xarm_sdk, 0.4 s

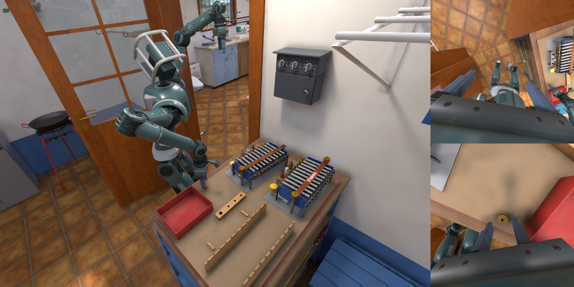R 173 -437 955, 0 0 -100, -25 -97 0, 40. L 396 131 1448, 0 0 -100, 0 -100 0, 110. Base. Camera 191 -1169 1683, 7 82 -57, 99 -14 -9
right.set_servo_cartesian([173.5, -436.7, 955.1, -179.9, -0.2, -14.5])
right.set_gripper_position(310)
left.set_servo_cartesian([395.6, 131.0, 1447.9, 179.9, 0.0, 0.1])
left.set_gripper_position(850)
base.move(0.0, 0.0, 0.0)

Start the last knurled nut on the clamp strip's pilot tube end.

right.set_servo_cartesian([174.2, -437.6, 933.4, -180.3, 0.1, -15.5])
base.move(0.0, -0.1, 0.0)
